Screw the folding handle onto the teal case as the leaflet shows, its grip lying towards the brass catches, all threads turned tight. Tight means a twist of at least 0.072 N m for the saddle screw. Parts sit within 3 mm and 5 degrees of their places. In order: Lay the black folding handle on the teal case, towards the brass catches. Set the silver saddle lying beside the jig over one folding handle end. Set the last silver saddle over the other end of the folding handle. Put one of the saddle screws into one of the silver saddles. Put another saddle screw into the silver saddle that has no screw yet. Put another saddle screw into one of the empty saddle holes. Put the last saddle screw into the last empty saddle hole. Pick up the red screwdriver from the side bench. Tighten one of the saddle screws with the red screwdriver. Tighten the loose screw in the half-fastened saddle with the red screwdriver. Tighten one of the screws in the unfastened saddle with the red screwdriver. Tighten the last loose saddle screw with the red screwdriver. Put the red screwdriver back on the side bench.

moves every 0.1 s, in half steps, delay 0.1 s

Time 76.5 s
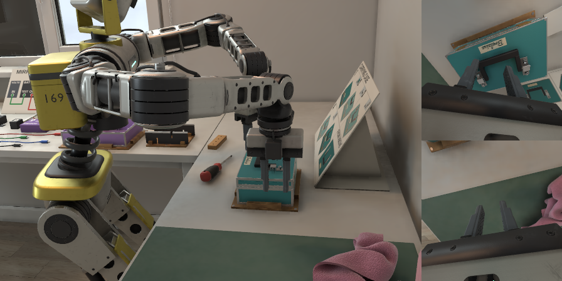C520 R527607462500600500597500477030e477540411 L521605526501600499577500564048e504536592

L432504574502580502500e478496579
L432512572500582502500e474500577
L432522572500582502500
L434532572502580500500
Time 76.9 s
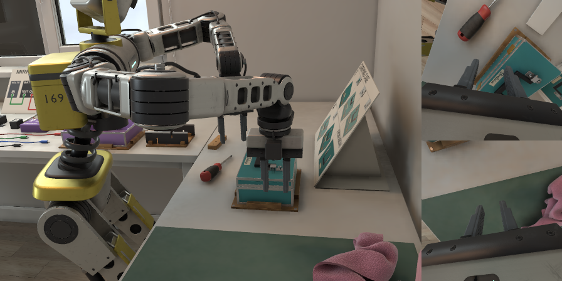C520 R527607462500600500597500477030e477540411 L506607541500600499600500509048e499535610

L442536564502572500500
L453532551500560502500
L469522533500540502500
L484510514
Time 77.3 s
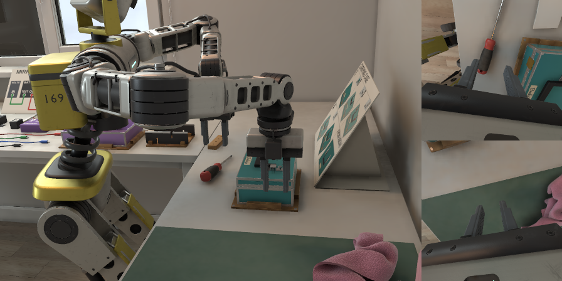C520 R527607462500600500597500477030e477540411 L495614554500600499592500460048e493539623

L496502504502504500500
hold
hold
L500526500
